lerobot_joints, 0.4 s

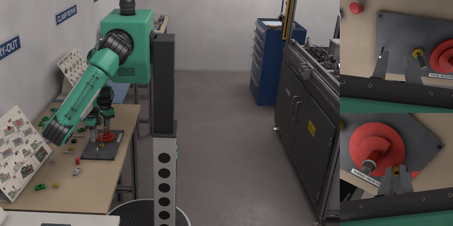R joints 48 30 -117 124 -149 78 -114, 215 -91 59, 0 1 -100, 71 -71 -1, 13. L joints 37 37 -98 129 32 -89 94, 235 105 103, -1 0 -100, -5 -100 0, 29. Torso joints 905. Base. Camera -230 1693 1009, 4 -90 -43, -100 -5 1
{"right_j1.pos": 48.1, "right_j2.pos": 29.7, "right_j3.pos": -117.4, "right_j4.pos": 124.0, "right_j5.pos": -149.1, "right_j6.pos": 77.6, "right_j7.pos": -114.3, "right_grip.pos": 12, "left_j1.pos": 36.5, "left_j2.pos": 36.7, "left_j3.pos": -97.9, "left_j4.pos": 129.4, "left_j5.pos": 31.8, "left_j6.pos": -88.9, "left_j7.pos": 94.0, "left_grip.pos": 27, "t1.pos": 905.1, "forward.pos": 0.0, "left.pos": 0.0, "turn_left.pos": 0.0}

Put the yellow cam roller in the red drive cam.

{"right_j1.pos": 47.7, "right_j2.pos": 29.5, "right_j3.pos": -117.6, "right_j4.pos": 122.9, "right_j5.pos": -149.5, "right_j6.pos": 76.8, "right_j7.pos": -114.5, "right_grip.pos": 0, "left_j1.pos": 36.5, "left_j2.pos": 36.6, "left_j3.pos": -97.9, "left_j4.pos": 129.4, "left_j5.pos": 31.8, "left_j6.pos": -88.9, "left_j7.pos": 94.0, "left_grip.pos": 27, "t1.pos": 905.1, "forward.pos": 0.1, "left.pos": 0.1, "turn_left.pos": 0.0}
